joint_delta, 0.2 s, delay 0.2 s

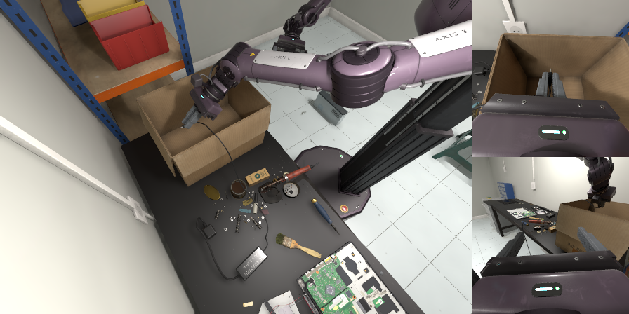R joints 52 53 -103 79 11 61 -137, 444 -114 977, 0 100 -7, 99 1 14, 110. L joints 69 16 -90 44 -39 -54 -42, 747 249 975, 59 50 -63, 64 -77 0, 9. Torso joints 872. Camera 509 639 1530, 9 -47 -88, -98 -19 0

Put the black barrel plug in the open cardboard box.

R500500500499500501500500 L458403514307564577441491
